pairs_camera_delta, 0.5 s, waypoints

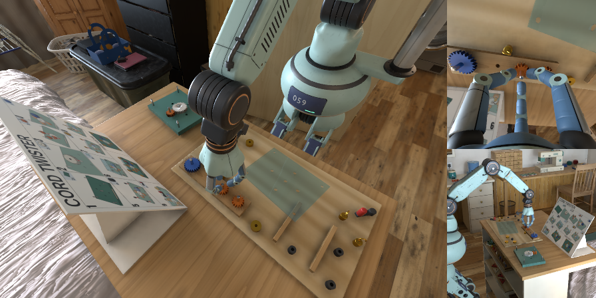R -2 83 505, 1 63 78, 45 69 -57, 20, tips 0 -18 147, 15 9 146, -15 9 147. Base. Camera 1306, -2 -63 -78

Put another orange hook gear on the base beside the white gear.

position x=+0 y=+7 z=+8 rotation rx=+0.0 ry=+0.0 rz=+0.0 grip=-7 thumb thumb_x=+0 thumb_y=+5 thumb_z=+0 index index_x=-4 index_y=-2 index_z=+0 middle middle_x=+4 middle_y=-3 middle_z=+0
